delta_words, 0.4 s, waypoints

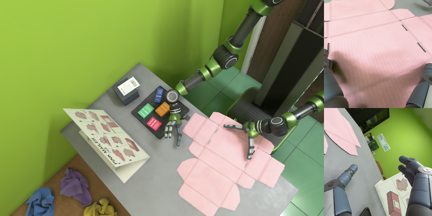R -82 1218 401, -13 -5 -99, -39 -92 10, 94, tips 0 -56 145, 12 55 147, -12 55 147. L 241 1298 395, -67 61 -42, -49 5 87, 126, tips 0 106 124, 12 -102 129, -12 -102 129. Base. Camera 1304, -10 90 43, 99 12 0

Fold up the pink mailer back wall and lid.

R down 1 tipaway 0 open 1t500500501i500500500m500500500 L right 2 down 5 away 4 tipaway 0t500499500i500500499m500501501 B500500500
